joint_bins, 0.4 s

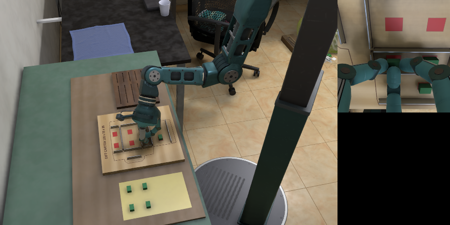R joints -40 5 97 34 -80 121, 319 279 50, 0 0 -100, 17 -99 0, 10, tips 0 -18 152, 16 9 153, 3 -2 142. Torso joints 766. Base. Camera -134 980 1016, 33 -62 -71, -89 -46 0

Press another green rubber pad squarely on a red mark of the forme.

128 128 123 129 132 125 0 128 128 128 128 128 128 128 128 128 128 128 128 128
